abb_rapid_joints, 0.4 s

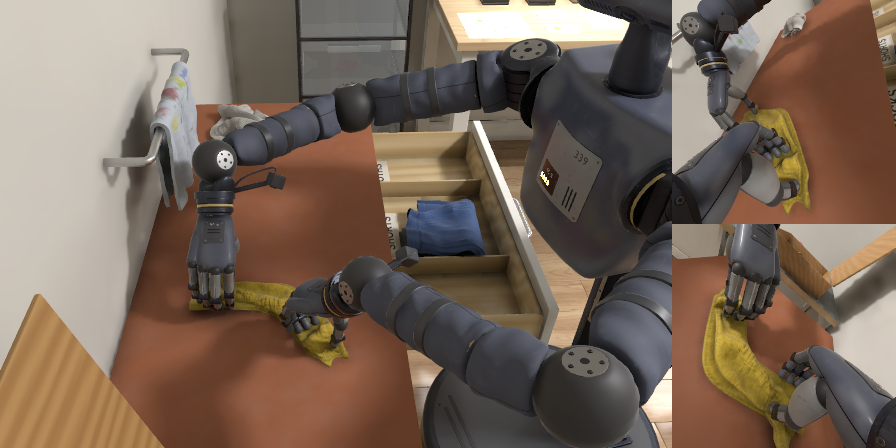R joints 72 25 -67 60 97 -67 -51, 650 -94 772, 1 3 -100, 23 97 3, 36, tips 15 21 124, 21 72 125, 4 72 125, -12 73 121, -28 75 109. L joints 92 36 -105 104 82 -38 9, 515 28 771, 1 -2 -100, -46 89 -2, 41, tips 15 -19 124, 21 -74 126, 4 -75 125, -12 -75 121, -28 -77 109. Torso joints 538. Base. Camera 671 697 1550, -20 -75 -63, -97 25 0
T_ROB_R: MoveAbsJ [71.6,25.2,-67.1,60.2,97.3,-67.5,-51.0], vmax, fine, tool0;
T_ROB_R: g_MoveTo 36.3;
T_ROB_R: Set_thumb [15.0,21.1,124.2];
T_ROB_R: Set_index [20.9,72.4,125.2];
T_ROB_R: Set_middle [3.7,72.4,125.1];
T_ROB_R: Set_ring [-12.2,72.9,121.1];
T_ROB_R: Set_little [-27.6,75.1,108.8];
T_ROB_L: MoveAbsJ [91.8,35.8,-105.4,103.9,82.5,-37.9,8.5], vmax, fine, tool0;
T_ROB_L: g_MoveTo 40.5;
T_ROB_L: Set_thumb [15.0,-19.1,124.4];
T_ROB_L: Set_index [21.0,-74.5,125.6];
T_ROB_L: Set_middle [4.3,-74.7,124.9];
T_ROB_L: Set_ring [-12.2,-75.3,121.4];
T_ROB_L: Set_little [-27.6,-76.6,109.4];
Set_torso [537.7];
Set_base [0.0,0.0,0.0];

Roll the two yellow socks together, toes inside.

T_ROB_R: g_MoveTo 36.2;
T_ROB_R: Set_thumb [14.9,21.3,124.2];
T_ROB_R: Set_index [21.0,72.2,125.1];
T_ROB_R: Set_middle [3.7,72.9,125.1];
T_ROB_R: Set_ring [-12.3,72.4,121.4];
T_ROB_R: Set_little [-27.6,75.2,108.8];
T_ROB_L: MoveAbsJ [91.9,36.8,-105.4,104.7,82.5,-38.0,8.3], vmax, fine, tool0;
T_ROB_L: Set_thumb [14.9,-18.8,124.2];
T_ROB_L: Set_index [20.8,-74.7,125.5];
T_ROB_L: Set_middle [4.3,-75.1,124.7];
T_ROB_L: Set_ring [-12.2,-75.4,121.4];
T_ROB_L: Set_little [-28.0,-77.2,109.5];
